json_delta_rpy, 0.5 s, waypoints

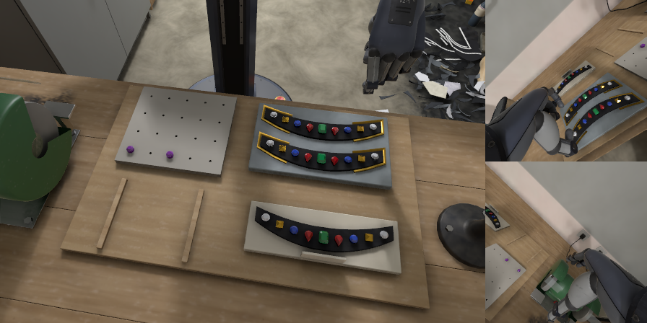R 451 -292 343, 0 0 -100, 100 0 0, 96, tips 15 -12 123, 21 106 124, 4 106 125, -13 107 122, -28 104 102. L 458 241 164, -1 0 -100, -98 21 1, 29, tips 16 -17 107, 16 -78 107, 7 -43 74, -10 -40 66, -21 -39 59. Camera 863 32 585, -50 0 -87, 0 100 0

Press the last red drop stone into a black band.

{"right": {"position": {"x": 0.3, "y": -0.4, "z": -0.4}}, "left": {"position": {"x": -0.1, "y": 4.7, "z": 4.9}, "rotation": {"roll": 0.1, "pitch": 0.1, "yaw": 0.0}, "grip": 0.31, "thumb": {"thumb_x": -0.1, "thumb_y": 0.8, "thumb_z": 0.6}, "index": {"index_x": 0.0, "index_y": -0.1, "index_z": 0.0}, "middle": {"middle_x": 0.0, "middle_y": 0.0, "middle_z": 0.1}, "ring": {"ring_x": -0.1, "ring_y": 0.0, "ring_z": -0.3}, "little": {"little_x": 0.3, "little_y": 0.0, "little_z": 0.0}}}
